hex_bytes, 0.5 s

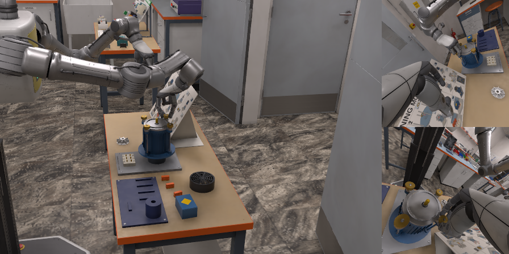R -80 758 1718, 0 100 0, -95 0 32, 15, tips 16 33 134, 25 65 136, 5 64 135, -11 44 64. L -201 655 1967, -1 100 0, -78 -1 62, 18, tips 16 -27 122, 17 -75 123, 7 -47 80, -11 -43 71. Base. Camera 963, 2 43 90, 100 -4 0

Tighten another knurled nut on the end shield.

80A8048018007F3C37FFF7F07FE7F680880D7FD8008008007FF8147DC800800800800800800D38800800800800800800800800800800800800800800800
